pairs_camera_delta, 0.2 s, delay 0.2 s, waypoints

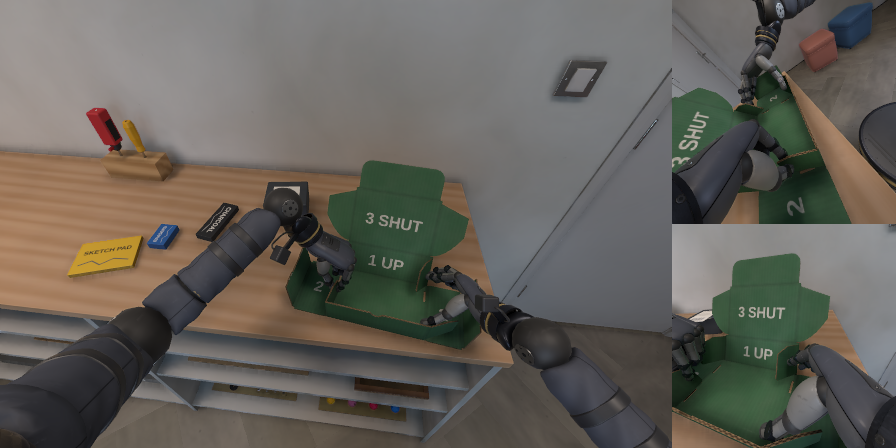R 196 158 642, -64 34 69, 26 -75 61, 96, tips 16 -7 123, 13 103 124, 5 114 124, -13 107 121, -28 104 102. L 1 138 671, -1 78 63, -99 -9 9, 0, tips 15 -40 124, 17 -52 125, 7 -45 63, -10 -43 56, -22 -42 51. Base. Camera 621, 0 -71 -70

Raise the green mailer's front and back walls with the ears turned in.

R: position x=+0 y=+0 z=+4 rotation rx=-2.1 ry=-0.4 rz=+0.5 thumb thumb_x=+0 thumb_y=+0 thumb_z=+0 index index_x=-1 index_y=+2 index_z=-1 middle middle_x=+0 middle_y=-5 middle_z=+1 ring ring_x=+0 ring_y=+0 ring_z=+0 little little_x=+1 little_y=+0 little_z=+0 | L: position x=+0 y=+3 z=+4 rotation rx=+0.0 ry=-0.2 rz=+0.2 thumb thumb_x=+6 thumb_y=-21 thumb_z=-9 index index_x=+3 index_y=+21 index_z=-10 middle middle_x=+0 middle_y=+0 middle_z=+0 ring ring_x=+1 ring_y=+1 ring_z=+1 little little_x=+1 little_y=+1 little_z=+1 | base forward=+0 left=+0 turn_left=+0.0
